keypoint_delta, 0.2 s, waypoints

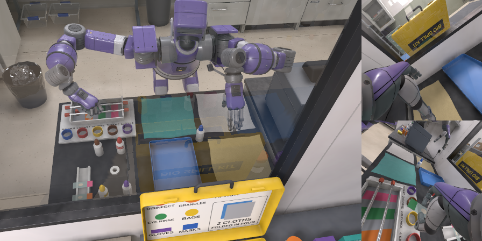R -329 1044 905, 2 100 -1, 95 -2 -32, 10, tips 18 29 107, 18 64 108, 6 44 67, -10 41 60. L 222 907 794, 0 100 0, -16 0 99, 96, tips 15 12 123, 21 -106 124, 4 -106 125, -13 -107 122. Base. Camera 1169, 4 76 64, 100 -5 0

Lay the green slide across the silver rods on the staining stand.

R503504526503500498496500507t500502499i501496498m500500500r500500500
